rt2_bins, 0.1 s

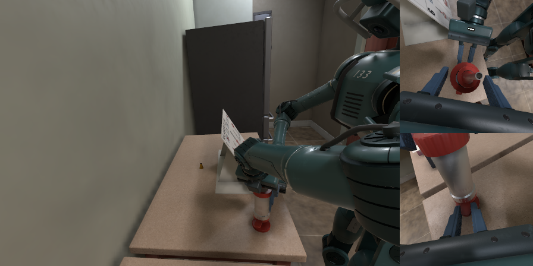R 342 142 44, 8 85 -52, 99 -10 0, 19. L 344 186 154, -8 -51 -85, -99 15 0, 70. Base. Camera 276 705 555, 43 -83 -36, -90 -42 -10

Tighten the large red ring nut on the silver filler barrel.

0 128 128 128 128 128 128 254 129 128 128 128 128 129 185 128 128 128
